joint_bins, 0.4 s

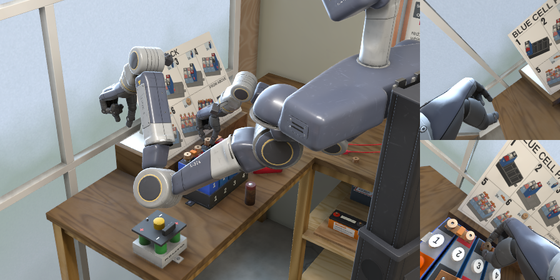R joints -5 43 -36 79 10 -80 25, 568 36 149, 0 0 -100, 96 29 0, 7, tips 16 31 124, 16 61 126, 7 45 63, -10 43 55, -22 42 51. L joints 45 63 -38 96 33 -105 24, 546 334 324, 0 0 -100, -97 -26 0, 14, tips 15 -26 125, 15 -67 125, 6 -44 74, -10 -40 66, -22 -39 59. Torso joints 631. Base. Camera -666 954 1085, 68 -51 -52, -60 -80 1

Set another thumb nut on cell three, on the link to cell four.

128 128 128 128 128 128 128 37 124 116 130 130 140 130 128 128 131 128 127 130 128 127 130 128 128 128 128 128 128 128 36 128 128 128 128 128 128 128 128 128 128 128 128 128 128 128 128 128 128 128
